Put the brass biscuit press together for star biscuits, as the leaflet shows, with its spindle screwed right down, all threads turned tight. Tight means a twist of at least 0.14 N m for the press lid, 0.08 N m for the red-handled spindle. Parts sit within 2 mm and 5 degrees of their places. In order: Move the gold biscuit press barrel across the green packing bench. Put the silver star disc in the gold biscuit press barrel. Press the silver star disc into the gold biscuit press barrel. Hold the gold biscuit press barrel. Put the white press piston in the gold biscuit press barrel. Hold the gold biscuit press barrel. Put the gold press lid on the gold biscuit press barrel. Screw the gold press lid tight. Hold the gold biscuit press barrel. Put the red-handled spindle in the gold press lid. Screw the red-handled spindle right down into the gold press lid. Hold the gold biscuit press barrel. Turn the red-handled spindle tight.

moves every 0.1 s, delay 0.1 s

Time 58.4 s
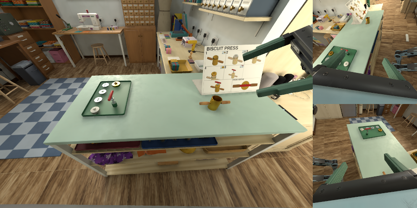C546 R558533310425560528514472595110e632560259 L410541286574554541522538410110e359573219

hold
B504502500
B515509499
B529517498
B540523498
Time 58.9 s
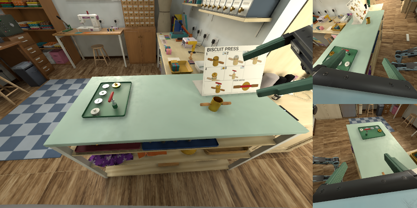C545 R558533310425560529514472595110e632561259 L410541286574554541522538410110e359574218

B545526498
B545526497
B539522497
B528516498
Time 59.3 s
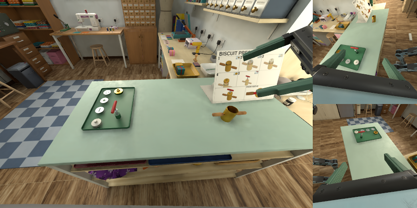C546 R558533310425560528514472595110e634560257 L410541286574554541522538410110e361573216

B513508499
hold
hold
hold
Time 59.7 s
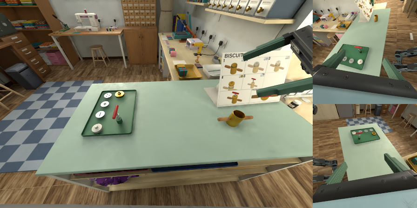C546 R558533310425560528514472595110e632560260 L410541286574554541522538410110e359573219

hold
hold
hold
hold
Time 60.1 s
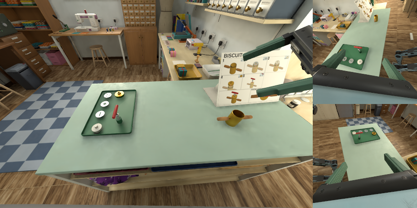C546 R558533310425560528514472595110e632560259 L410541286574554541522538410110e359573219

hold
hold
R505506501499501500500
R512514503499503500496
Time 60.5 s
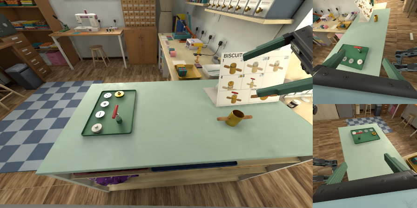C546 R558533310425560528514472595110e632560259 L410541286574554541522538410110e359573219

R521524505498506500500
R529533507496508500495
R534538509494511500500
R535540509493514500494
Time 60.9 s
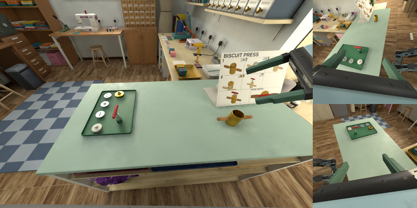C546 R569545313428562533524477594101e637564249 L410541286574554541522538410110e359573219

R533539509493515499500e510503466
R532537509492516499495
R532537509492516500500
R533537508492516500495
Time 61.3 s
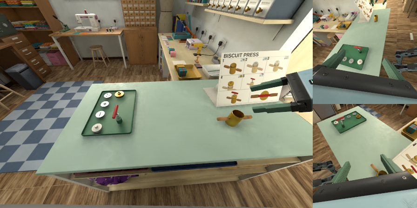C546 R583562317437566541545488588090e642565234 L410541286574554541522538410110e359574219

R534539508492516499500e500509483
R535540509493515499500
R534540508494512499500
R532536507495509499500
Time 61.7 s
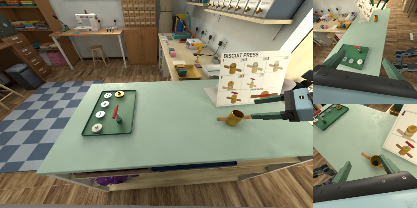C546 R599580321447571547564497577085e642569226 L410542286574554541522538410110e359574219

R524527506497507500500
R515518504498504500500
R507509502499502499500
hold
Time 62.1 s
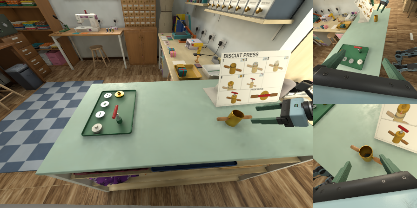C546 R608590323451573548570501571085e641572223 L410542286574554541522538410110e359574219

hold
hold
hold
R496503505500500500497
R490507511500500500487
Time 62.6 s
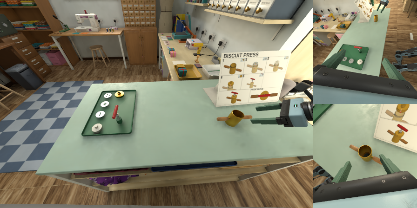C546 R608590323452573548571500571085e641572223 L410542286574554541522538410110e359574219

R484514518
R482519521501500501500
R486519516
R492516508
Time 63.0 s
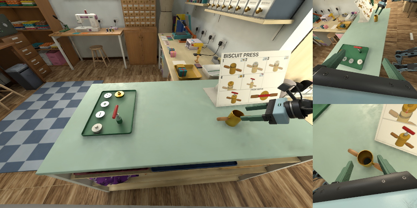C546 R602596330451573548571500571072e639575230 L410542286574554541522538410110e359574219

R496513504
R497511502
R498507501
hold
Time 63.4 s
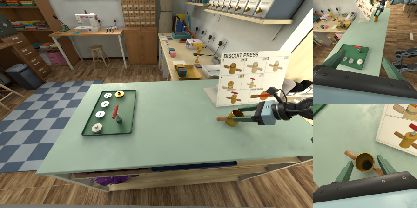C546 R599602333451573549571500571072e637579231 L410542286574554541522538410110e359574219

hold
R500500500500500500471
hold
hold
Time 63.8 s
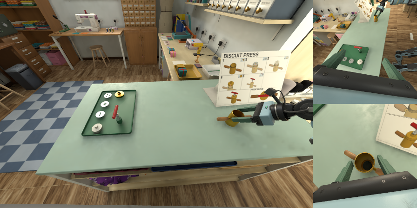C546 R599603333451573549571500571067e637579231 L410542286574554541522538410110e359574219

hold
hold
hold
R500493501499500499500
R499486501
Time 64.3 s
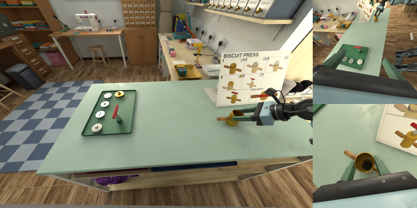C546 R599603333451573548571500571054e637579232 L410542286574554541522538410110e359574219

R489482500
R477482499500499500500
R463485500500498500500
R452491500
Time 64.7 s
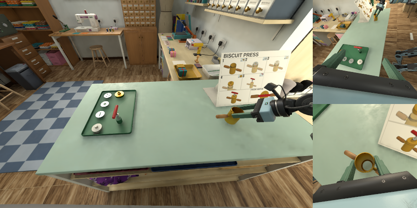C546 R594596333452574547570500571054e637577234 L410542286574554541522538410110e359574219

R446495500501498501500
R445496500501497501500e482518524
R446497499500496500500
R446498499500496500500
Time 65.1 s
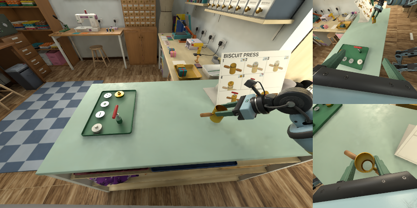C546 R571594333450573546568500573054e631583244 L410541286574554541522538410110e359573219

R445498500500496501500
R445499499500495501500
R446499499500495500500
R446499499500496500500
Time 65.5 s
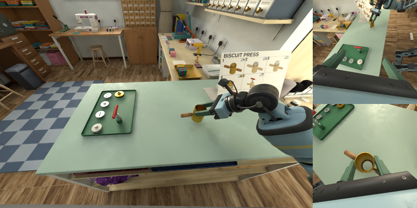C546 R544593333447573542562500578054e617590260 L410541286574554541522538410110e359573219

R446500499500496500500
R446500500500496500500
R446501500500496501500
R446501499501496501500
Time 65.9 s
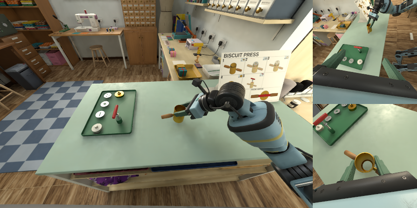C546 R523593333445574539558500581054e605592269 L410541286574554541522538410110e359573219

R447502499501497500500
R447504500500498500500
R451508500500498500500
R459510499
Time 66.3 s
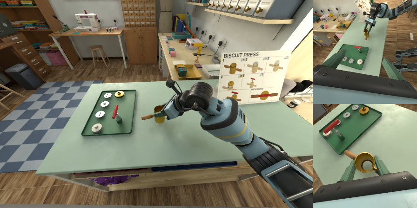C546 R499595332443574537554500584054e588594277 L410541286574554541522538410110e359573219

R476512499500499501500
R491513499
R500509500
hold
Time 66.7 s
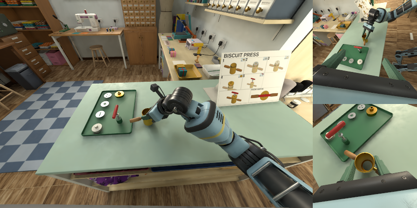C546 R487600332442573536553500585054e579596279 L410541286574554541522538410110e359573219

hold
hold
R500500500
R500503500
R500505500
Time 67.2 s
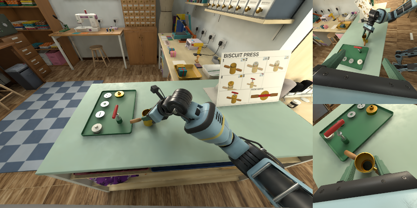C546 R487601332442573536553500585054e579596278 L410541286574554541522538410110e359573219

R501505500
R500499500
R500499500
R500499500
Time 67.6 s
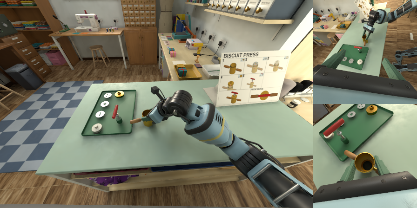C546 R487602332442573536553500585054e580597278 L410541286574554541522538410110e359573219

hold
hold
hold
R500500500500500500521
hold
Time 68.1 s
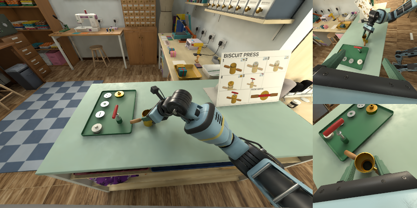C546 R487602332442573536553500585055e580596278 L410541286574554541522538410110e359573219

hold
hold
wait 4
L500501502501501501500
L500502503503501502500
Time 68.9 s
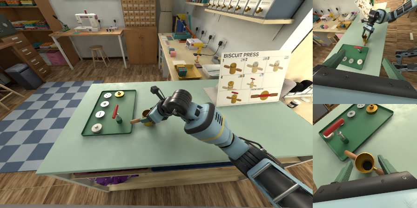C546 R487602332442573536553500585075e580596278 L410541286574554541522538410110e359573219

L501502505504502502500
L501502506505503503500
L501503508505503504500e500501505
L502505510506504505500e501502507
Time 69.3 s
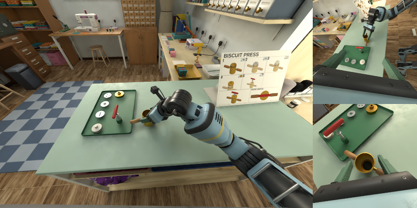C546 R487602332442573536553500585075e580596278 L411542288573554542517544412110e359573219

L502506511508505506500
L502507512509506506500
L502507513510506507500e501502507
L503507515512507508500e501502509
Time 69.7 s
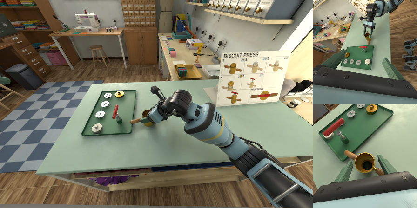C546 R487602332442573536553500585075e580596278 L412545293572556542505556417110e359574222

L504509516513508510500e501501508
L504510517513508511500e501500508
L504510518514509511500e501499508
L504511519514510512500e501500510
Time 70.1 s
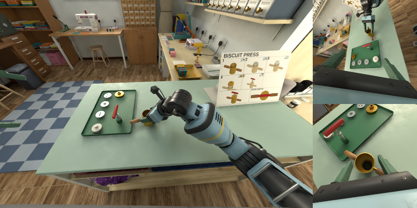C546 R487602332442573536553500585075e580596278 L413549301568558545486571430110e360574226

L505512519515511514500e502501512
L505513519516512515500e502500511
L506513520517513516500e501499510
L506514520517513517500e501498510
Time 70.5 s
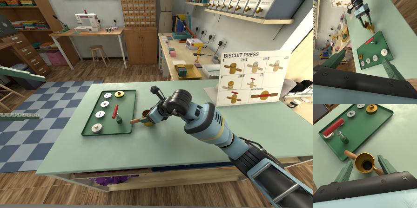C546 R487602332442573536553500585075e580596278 L416555309564561547459578453110e360574230

L506514520517514518500e502498511
L506515520518515519500
L506516521518516520500
L506516520518517521500
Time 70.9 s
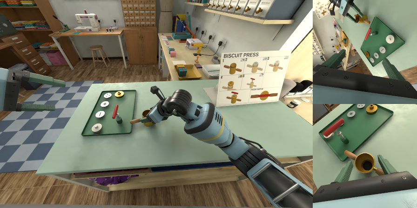C546 R487602332442573536553500585075e580596278 L419561318557565550431571486110e361573235

L506515520518518522500
L507516519517519523500e501495511
L506516519517520524500e500493510
L505516518518520525500e501494510
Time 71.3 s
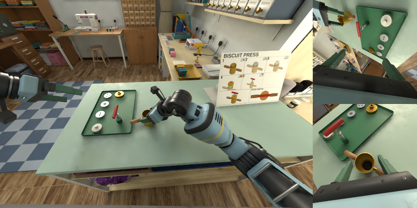C546 R487602332442573536553500585075e580596278 L422568327549570553413542525110e362572240

L505516517517521525500e501495509
L504516516516521526500e501494509
L503515516516522527500e502494510
L503515515516523527500e502494509
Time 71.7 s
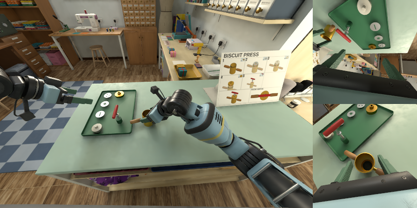C546 R487602332442573536553500585075e580596278 L424576334539573557419497559110e363569245

L503514515515523527500e501493508
L502514514514522528500e501493508
L501514513513522528500e501493508
L501513512512523528500e501494507
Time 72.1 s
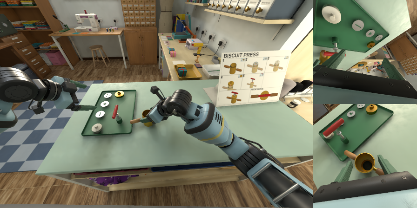C546 R487602332442573536553500585075e580596278 L425582341528574561454454576110e364566249

L500512511511523528500e501493507
L500511510511522528500e501492506
L499511509510521528500e501492506
L498510509509521527500e501491506
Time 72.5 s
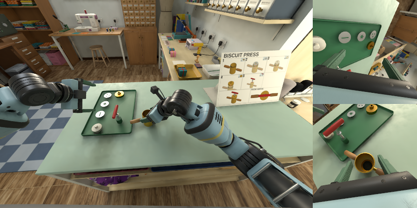C546 R487602332442573536553500585075e580597278 L425587345519573566506432573110e364563252

L497510508508521527500e501493505
L497509507507520526500e501493505
L498509507507519525500e501495504
L497508506506518524500e500494503
